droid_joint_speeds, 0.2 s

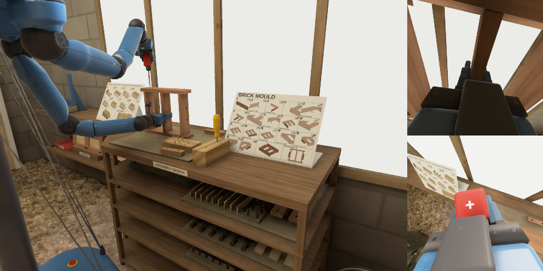R joints -36 69 62 7 -85 -6, 693 260 438, 51 52 -69, 70 -71 -1, 46. L joints -18 14 75 -91 -33 -89, 715 132 123, 97 25 0, -25 97 0, 22. Torso joints 642. Base. Camera -122 -1107 455, 63 71 -30, 74 -67 -3

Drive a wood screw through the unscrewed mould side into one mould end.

[0.00, -0.02, 0.02, 0.00, 0.00, 0.00, 0.61, 0.00, 0.00, 0.00, 0.00, 0.00, 0.00, 1.00, 0.000, 0.000, 0.000, 0.00]
